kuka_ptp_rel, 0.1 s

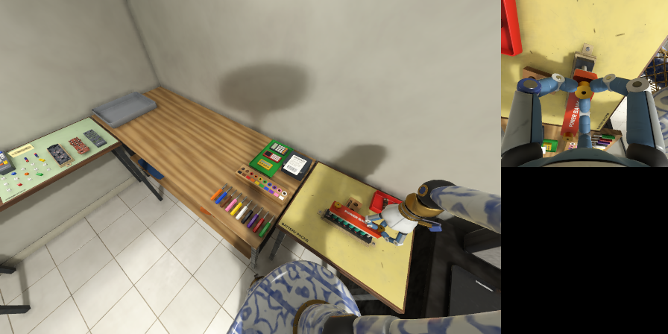R joints 48 26 48 118 -27 47 -149, 448 -56 890, 0 0 -100, -96 27 0, 21, tips 0 -20 132, 16 8 132, -15 9 132. Torso joints 486. Base. Camera 2 196 1505, 51 38 -77, 59 -81 0

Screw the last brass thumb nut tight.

PTP_REL {A1 -2.22, A2 -0.87, A3 -2.86, A4 0.06, A5 1.88, A6 -0.53, A7 10.16}
GRIP(5.5)
SET_index({index_x -0.6, index_y 0.1, index_z 0.9})
